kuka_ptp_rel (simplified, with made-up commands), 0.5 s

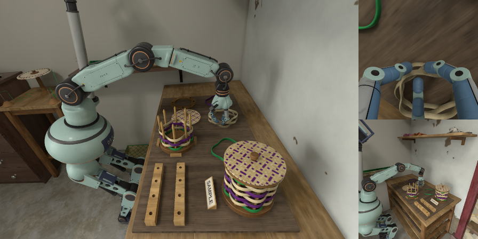R joints 0 54 47 0 68 -112, 652 2 60, 0 1 -100, -37 93 1, 22, tips 0 -19 146, 17 10 146, -16 9 146. Torso joints 177. Base. Camera 509 -745 591, -8 82 -56, 100 3 -9

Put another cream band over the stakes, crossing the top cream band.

PTP_REL {A1 -0.05, A2 0.23, A3 0.15, A4 -0.01, A5 -0.37, A6 0.05}
GRIP(13.8)
SET_thumb({thumb_x 0.0, thumb_y 4.1, thumb_z 0.0})
SET_index({index_x -4.0, index_y -2.1, index_z 0.0})
SET_middle({middle_x 4.1, middle_y -2.0, middle_z 0.0})
